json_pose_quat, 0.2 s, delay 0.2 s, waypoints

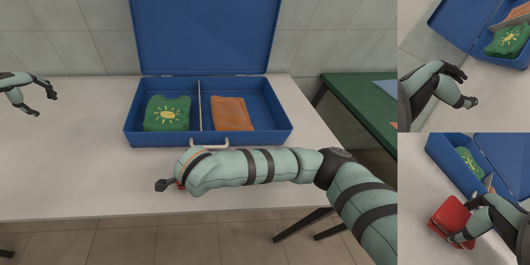R 446 0 51, 0 0 -100, 100 2 0, 68, tips 14 2 105, 18 83 106, 4 82 106. L 560 370 220, 17 -3 -98, -93 33 -17, 44, tips 12 -11 104, 18 -67 105, 3 -68 105. Base. Head -3 36. Camera 192 -3 508, 66 -4 -75, -5 -100 1
{"right": {"position": [0.446, 0.000, 0.051], "rotation": [0.001, -0.700, -0.714, 0.001], "gripper": 0.068, "thumb": [0.014, 0.002, 0.105], "index": [0.018, 0.083, 0.106], "middle": [0.004, 0.082, 0.106]}, "left": {"position": [0.560, 0.370, 0.220], "rotation": [0.062, -0.574, 0.814, -0.061], "gripper": 0.044, "thumb": [0.012, -0.011, 0.104], "index": [0.018, -0.067, 0.105], "middle": [0.003, -0.068, 0.105]}, "base": [0.000, 0.000, 0.000], "head": [-0.052, 0.627]}

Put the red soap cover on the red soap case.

{"right": {"position": [0.444, 0.000, 0.049], "rotation": [-0.021, -0.692, -0.722, -0.001], "gripper": 0.052, "thumb": [0.013, 0.016, 0.105], "index": [0.018, 0.073, 0.108], "middle": [0.004, 0.076, 0.106]}, "left": {"position": [0.560, 0.369, 0.221], "rotation": [0.062, -0.568, 0.819, -0.062]}, "head": [-0.040, 0.636]}
